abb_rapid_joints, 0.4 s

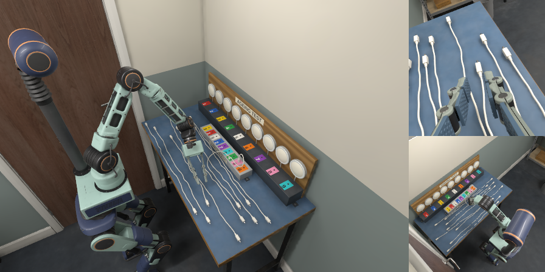R joints -25 35 -24 120 -47 51 -40, 415 -175 88, -11 -76 -64, -99 14 0, 24. Torso joints 304. Base. Camera 117 -855 1024, 32 67 -66, 89 -46 -4
MoveAbsJ [-25.2,35.2,-23.6,119.6,-47.5,51.4,-39.5], vmax, fine, tool0;
g_MoveTo 24.1;
Set_torso [304.1];
Set_base [0.0,0.0,0.0];

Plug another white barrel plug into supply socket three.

MoveAbsJ [-22.1,39.7,-25.8,120.9,-51.5,44.2,-36.8], vmax, fine, tool0;
g_MoveTo 18.1;
Set_base [0.0,-0.1,0.0];
